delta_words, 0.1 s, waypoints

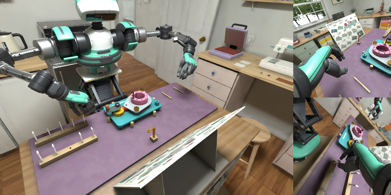R -273 460 526, -1 100 -1, 77 1 63, 3, tips 15 33 125, 16 60 126, 7 43 74, -10 40 66, -21 39 59. L 205 381 771, -37 88 -29, -21 23 95, 31, tips 15 -24 124, 23 -69 125, 6 -70 125, -10 -40 66, -22 -39 60. Base. Camera 558, 2 57 82, 100 -4 0

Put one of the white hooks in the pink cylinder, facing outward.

R down 10 tipaway 0 open 1t500500500i499500500m500500499r500500499l500501499 L right 0 open 1t500500500i500499500m500499500r500499500l500500500 B500500500
